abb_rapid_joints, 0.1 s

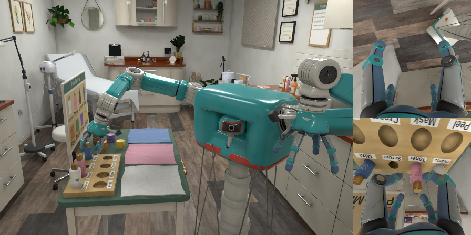R joints 97 63 -95 89 83 -70 32, 594 -340 958, 35 -19 -92, 91 30 28, 57, tips 0 -36 123, 35 0 122, 0 35 122, -34 0 123. L joints 77 94 -41 102 -69 115 -56, 374 443 1135, 0 -1 -100, 0 -100 1, 126, tips 0 73 123, 73 0 123, 0 -73 123, -73 0 123. Torso joints 399. Base. Camera 1033 704 1426, -64 -72 -29, -75 66 2
T_ROB_R: MoveAbsJ [97.0,63.3,-95.2,88.6,82.7,-70.2,32.4], vmax, fine, tool0;
T_ROB_R: g_MoveTo 56.7;
T_ROB_R: Set_thumb [0.0,-35.5,122.7];
T_ROB_R: Set_index [34.9,0.0,122.5];
T_ROB_R: Set_middle [0.0,34.6,122.5];
T_ROB_R: Set_ring [-34.1,0.0,122.8];
T_ROB_L: MoveAbsJ [76.9,93.9,-40.9,101.5,-68.8,115.3,-56.1], vmax, fine, tool0;
T_ROB_L: g_MoveTo 126.1;
T_ROB_L: Set_thumb [0.0,72.7,123.1];
T_ROB_L: Set_index [72.8,0.0,123.1];
T_ROB_L: Set_middle [0.0,-72.8,123.1];
T_ROB_L: Set_ring [-72.8,0.0,123.1];
Set_torso [398.8];
Set_base [0.0,0.0,0.0];

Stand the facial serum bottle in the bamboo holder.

T_ROB_R: MoveAbsJ [98.9,69.9,-96.8,97.5,82.1,-70.2,35.5], vmax, fine, tool0;
T_ROB_R: g_MoveTo 53.4;
T_ROB_R: Set_thumb [0.0,-36.5,123.7];
T_ROB_R: Set_index [36.9,0.0,123.5];
T_ROB_R: Set_middle [0.0,36.6,123.5];
T_ROB_R: Set_ring [-37.1,0.0,123.8];
T_ROB_L: MoveAbsJ [76.8,94.0,-40.9,101.7,-68.8,115.2,-56.1], vmax, fine, tool0;
